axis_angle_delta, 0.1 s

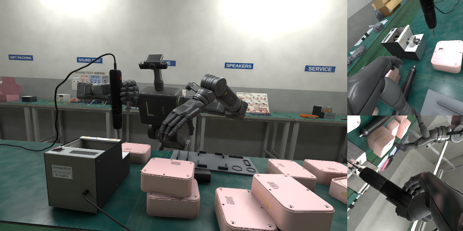R 645 56 257, 99 -10 -6, 10 99 -3, 39, tips 16 21 125, 21 75 126, 4 75 126, -12 75 122, -27 71 109. L 621 285 135, -2 -18 -98, -82 57 -8, 96, tips 15 22 118, 21 -115 119, 4 -116 120, -13 -116 117, -29 -113 96. Base. Camera 1165 436 303, -94 -29 -17, -30 95 5

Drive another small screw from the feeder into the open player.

right position: 4.0 2.2 1.9; rotation: 0.06 -0.98 -0.21 0.1; gripper: 2.4; thumb: -0.3 2.0 -0.5; index: 0.0 -1.4 -0.2; middle: 0.0 -0.4 -0.1; ring: 0.0 -0.4 -0.1; little: 0.0 -0.1 0.0
left position: 0.0 0.0 -0.1; rotation: -0.40 0.89 0.21 0.1; thumb: 0.0 -0.1 0.0; index: 0.0 0.1 0.0; middle: 0.0 0.0 0.0; ring: 0.0 0.0 0.0; little: 0.0 -0.1 -0.1
base: 0.0 0.0 0.0
